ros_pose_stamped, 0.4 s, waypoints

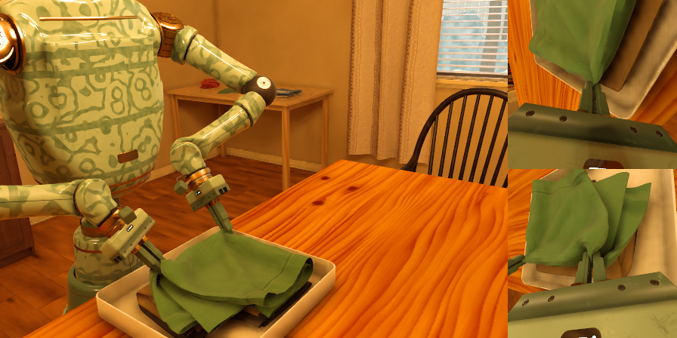R 367 -110 842, 56 36 -75, 22 -93 -28, 5. L 360 107 844, 59 0 -81, -81 0 -59, 3. Base. Camera 1025 -637 1332, -58 75 -32, 80 60 -3
right_pose: {position: {x: 0.3667, y: -0.1097, z: 0.8421}, orientation: {x: -0.933, y: -0.059, z: -0.312, w: 0.172}}
right_gripper: {position: 0.0052}
left_pose: {position: {x: 0.3605, y: 0.1065, z: 0.8435}, orientation: {x: -0.670, y: 0.673, z: -0.221, w: 0.220}}
left_gripper: {position: 0.0034}
base: {forward: 0.0000, left: 0.0000, turn_left: 0.000}

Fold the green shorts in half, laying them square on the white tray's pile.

right_pose: {position: {x: 0.3541, y: -0.1074, z: 0.8251}, orientation: {x: -0.933, y: -0.058, z: -0.311, w: 0.172}}
right_gripper: {position: 0.0046}
left_pose: {position: {x: 0.3483, y: 0.1081, z: 0.8268}, orientation: {x: -0.670, y: 0.673, z: -0.222, w: 0.221}}
left_gripper: {position: 0.0046}
